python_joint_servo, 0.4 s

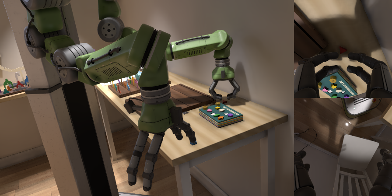R joints 27 -31 87 49 131 133 31, 415 -368 120, 0 0 -100, 29 96 0, 126, tips 19 -94 133, 18 94 134, -18 95 134, -18 -94 134. L joints 15 -10 52 51 45 -116 -151, 488 279 5, 1 -11 -99, 100 8 0, 20, tips 18 18 130, 18 -18 130, -18 -18 131, -18 18 130. Torso joints 732. Base. Camera 593 -839 454, -36 87 -34, 93 33 -16
right.servo_j([0.471, -0.549, 1.514, 0.863, 2.291, 2.315, 0.543])
right.gripper.move(0.126)
right.move_thumb(0.019, -0.094, 0.133)
right.move_index(0.018, 0.094, 0.134)
right.move_middle(-0.018, 0.095, 0.134)
right.move_ring(-0.018, -0.094, 0.134)
left.servo_j([0.261, -0.174, 0.911, 0.895, 0.778, -2.021, -2.638])
left.gripper.move(0.020)
left.move_thumb(0.018, 0.018, 0.130)
left.move_index(0.018, -0.018, 0.130)
left.move_middle(-0.018, -0.018, 0.131)
left.move_ring(-0.018, 0.018, 0.130)
torso.move(0.732)
base.move(0.000, 0.000, 0.000)

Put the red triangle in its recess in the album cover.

right.move_middle(-0.018, 0.094, 0.134)
right.move_ring(-0.018, -0.094, 0.133)
left.servo_j([0.260, -0.168, 0.899, 0.890, 0.766, -2.000, -2.623])
left.move_index(0.018, -0.018, 0.131)
